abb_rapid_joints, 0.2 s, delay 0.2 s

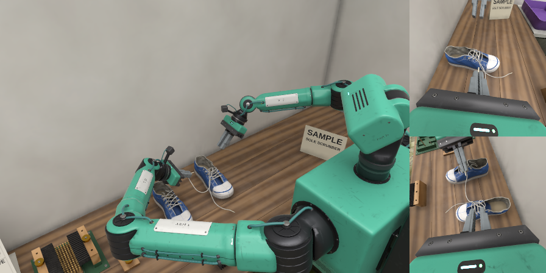R joints 90 31 -99 81 -59 50 -49, 691 -43 202, 5 64 -76, 100 -8 0, 12. L joints 79 44 -96 80 -39 50 -85, 674 145 151, 3 -82 -57, -100 2 -9, 1. Torso joints 637. Base. Camera -200 650 1073, 67 -46 -59, -58 -81 -3
T_ROB_R: MoveAbsJ [89.6,31.4,-98.9,80.7,-59.4,50.3,-49.3], vmax, fine, tool0;
T_ROB_R: g_MoveTo 11.7;
T_ROB_L: MoveAbsJ [79.4,44.0,-96.2,79.9,-39.1,49.8,-85.4], vmax, fine, tool0;
T_ROB_L: g_MoveTo 1.3;
Set_torso [637.4];
Set_base [0.0,0.0,0.0];

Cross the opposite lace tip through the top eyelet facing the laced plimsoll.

T_ROB_R: MoveAbsJ [88.2,17.7,-105.4,63.6,-65.3,56.0,-48.3], vmax, fine, tool0;
T_ROB_R: g_MoveTo 4.6;
T_ROB_L: MoveAbsJ [77.6,34.6,-99.2,72.5,-41.8,41.5,-85.1], vmax, fine, tool0;
T_ROB_L: g_MoveTo 0.3;
Set_torso [638.2];
